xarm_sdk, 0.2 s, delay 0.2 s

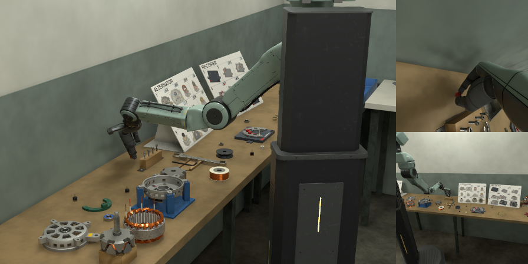R 514 556 43, 13 -21 -97, 95 32 5, 2, tips 19 41 149, 22 71 150, 8 51 82, -13 49 73. Base. Camera -1744 479 884, 95 -8 -32, -8 -100 0
arm.set_servo_cartesian([514.3, 556.2, 43.4, 176.9, 13.9, 107.8])
arm.set_gripper_position(11)
arm.move_thumb(19.1, 40.8, 148.7)
arm.move_index(21.6, 71.5, 150.1)
arm.move_middle(8.5, 51.4, 81.9)
arm.move_ring(-13.4, 48.6, 73.1)
base.move(0.0, 0.0, 0.0)

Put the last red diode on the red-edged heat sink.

arm.set_servo_cartesian([508.1, 521.6, 100.1, 170.2, 14.1, 104.7])
arm.set_gripper_position(0)
arm.move_thumb(20.1, 47.3, 146.7)
arm.move_index(22.2, 66.0, 148.1)
arm.move_middle(8.5, 52.5, 80.9)
arm.move_ring(-13.4, 50.0, 71.1)
base.move(0.2, 0.0, 0.0)
